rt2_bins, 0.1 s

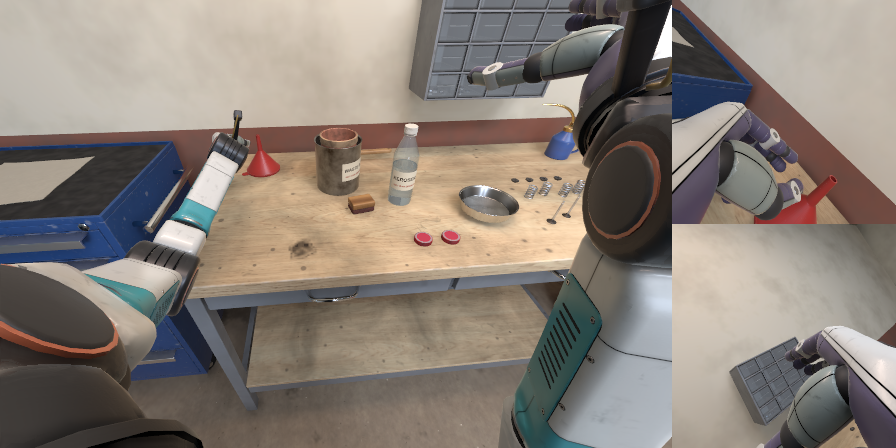R 477 109 425, 53 84 -11, 79 -44 43, 93, tips 15 -10 122, 21 103 119, 4 105 123, -13 105 119, -28 102 98. L 543 780 132, 87 32 -37, 34 -94 0, 15, tips 15 -32 122, 24 -62 123, 6 -62 123, -9 -32 78, -18 -32 70. Camera 109 55 454, 60 49 -63, 64 -77 0

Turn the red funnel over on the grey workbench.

0 128 128 128 128 128 128 0 128 128 128 128 128 128 128 128 128 128 128 128 128 128 128 132 129 126 128 128 128 213 128 128 128 128 127 128 128 128 128 128 128 128 128 128 128
